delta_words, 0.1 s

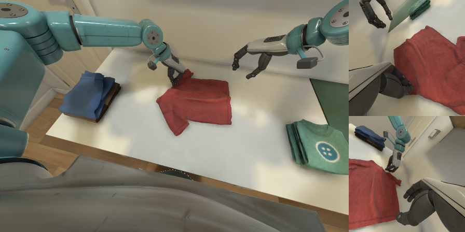R 251 299 346, -5 100 6, -68 -8 73, 41, tips 15 19 124, 21 75 125, 4 75 125. L -3 411 397, -16 99 -3, -97 -16 -17, 0, tips 12 -47 123, 21 -46 124, 2 -48 124. Base. Head 12 62. Camera 451, 0 88 47, 100 0 0

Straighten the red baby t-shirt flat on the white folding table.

R right 0 close 1t500500500i500501500m500500500 L right 2 up 13 tipnear 1 tipleft 7t505488493i498507495m503503498 B500500500
